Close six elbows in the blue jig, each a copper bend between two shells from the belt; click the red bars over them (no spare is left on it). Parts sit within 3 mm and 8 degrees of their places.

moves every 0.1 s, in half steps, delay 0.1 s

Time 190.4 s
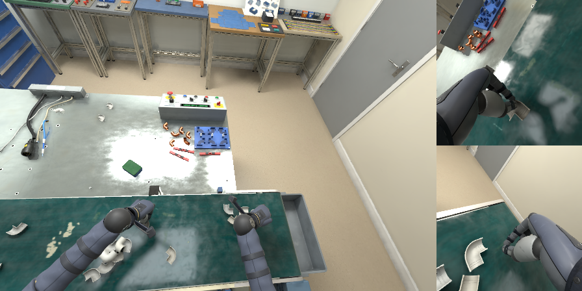C557 R572711293514599505585485550000t515541625i517552625m507544568r490541561l478540555e558665198 L453711287491597479462478410000t515461625i517449626m507456569r490459561l479460555e397662213

R500490500 L500488500i501504499
R500482500 L501472497
R499470498 L499486498
R499458498 L499516498
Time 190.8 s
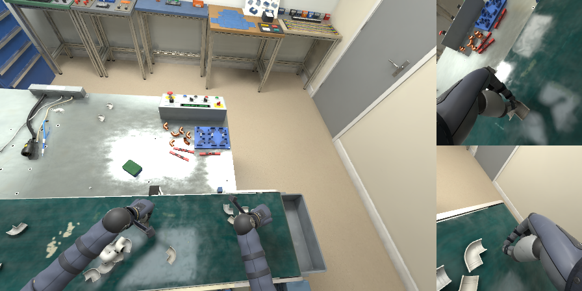C557 R572709294514599505585485550000t515541625i517552625m507544568r490541561l478540555e559665198 L453708287491598480462478410000t515461625i517448626m507456569r490459561l479460555e397661213

R500458500t501503498 L499524498
R498466501
R500480500
hold
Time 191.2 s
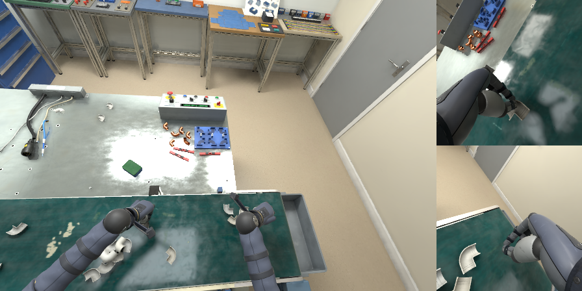C557 R572701293514599505585485550000t515541624i517552625m507544568r490541561l478540555e560662199 L453711287491597479462478410000t515461625i517448626m507456569r490459561l479460555e397662213

R500498500
hold
L500500500
Ri501498499
hold
R498500501
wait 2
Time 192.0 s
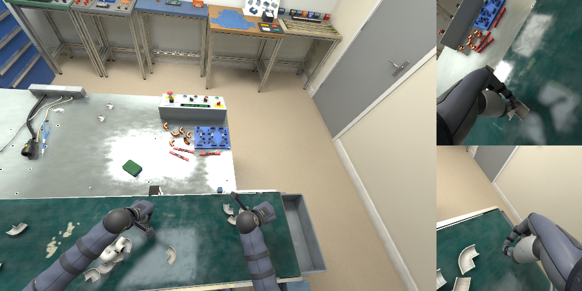C557 R571700294514599505585485550000t515541624i517552625m507544568r490541561l478540555e560662199 L453711287491597480463478410000t515461625i517448626m506456569r490459561l479460555e397662213

L506508500
Rt500499500i499500501m499500506r500499506l501499505 L513516499
Rt500501499i499500499m500500504r500499504l501499503 L509518501
R497498499i500499499m500500502r500500502 L503518501
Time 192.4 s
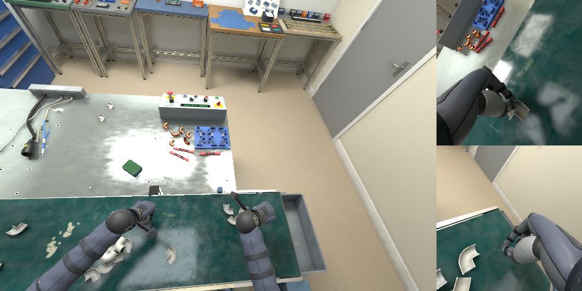C557 R571700294514599505585485550000t515540624i517553626m506544572r490540564l479540558e560662199 L455714287491597479462478410000t515461625i517448626m506456569r490459561l479460555e399663213

R487496494498498501500t501500500i500501500 L500514500
R472492490499496503500t500496501i499505501m500500501r500500501l500500501 L500510500t501495498i500503499
R445486481498494505500t500493501i499507501m500500502 L499506498t500498500i500501500
R422484471495492509500i499506500 L499504498t500501500i500499500
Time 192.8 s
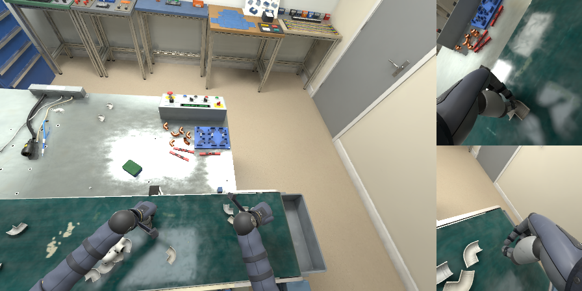C557 R567698292513599504584487552000t515538624i516556625m506544573r490540565l479539559e560662198 L455717287491597480462478410000t515461625i517448626m507456569r490459561l479460555e400664212

R400488465494490511500r500500501e497506499 Lt500502500i500498500
R386492462492488512500e491508504 L497496499t500504500i500497500
R380494460490486513500e480514510 L493476499499498498500t500505500i500496500
R378498461489486511500e473516513 L482454499500496496500t500505500i499492500m500500503r500500502l500500502
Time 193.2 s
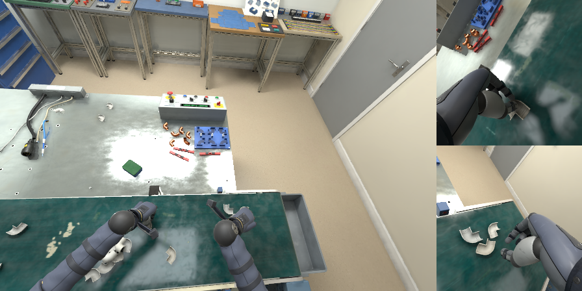C557 R544696284505600501580496560004t515533624i516560625m506544574r490540566l479539559e560664198 L454716287491597479463478410000t515464625i517445626m507456569r490459561l479460555e400664212

R378498461491486510500 L447448491507488491500t500502500i499494500m500500504r500501503
R378500459490486513500 L407452484509478485500m500500502r500501503
R375502458490486513500 L381466479508474482500m500500502r500500502l500500502
R378504459489486511500 L373478480508472482500r500500502e377524451
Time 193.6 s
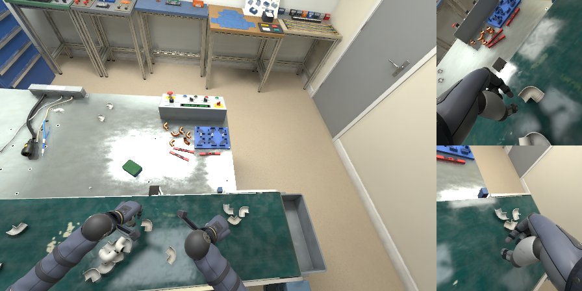C557 R517696275496600494573507568004t515533624i516560625m506544574r490540566l479539559e553668201 L441705285502599484472485405005t515468625i516439626m507456572r490460564l479460557e384666210

R383514461489488509500 L373490478508472484500t500500499m500500502r500500502e384518443
R388526463489488509500 L377496478507474486500l500501501
R403540468491488510500 L378498480506474489500
R422546473492490507500e461524500 L376500481508474493500
